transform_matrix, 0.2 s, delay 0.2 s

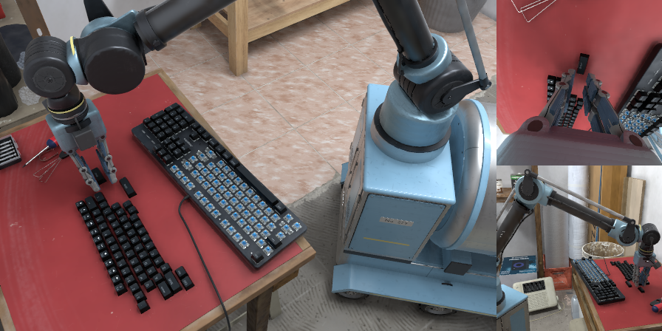R 926 405 41, -11 10 -99, -71 -71 0, 24. Camera 533 871 763, 11 -60 -79, -98 -19 1
matrix: 0.699 -0.707 -0.106 0.926 -0.699 -0.707 0.103 0.405 -0.148 0.002 -0.989 0.041; gripper: 0.024

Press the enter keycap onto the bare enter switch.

matrix: 0.707 -0.707 0.004 0.934 -0.707 -0.707 0.001 0.398 0.002 -0.004 -1.000 0.041
